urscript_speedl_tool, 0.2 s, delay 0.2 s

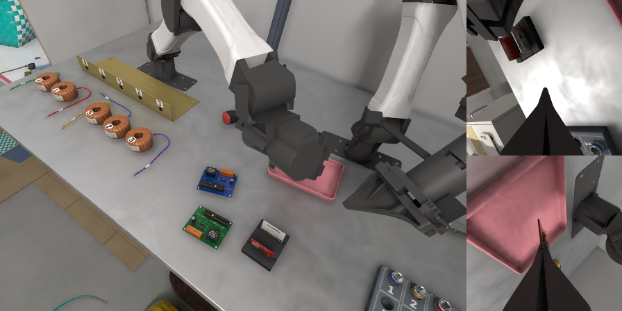R 166 413 356, 73 65 20, 36 -62 70, 0. L 214 362 223, -60 77 -22, 78 62 8, 0. Camera 466, 4 75 65, 100 -6 0

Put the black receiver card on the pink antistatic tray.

speedl(in_tool([-0.006, 0.001, 0.001, 0.00, -0.01, 0.01]), a=5) # right
rq_move(255) # right
speedl(in_tool([0.006, 0.000, -0.001, 0.01, 0.02, 0.03]), a=5) # left
rq_move(255) # left
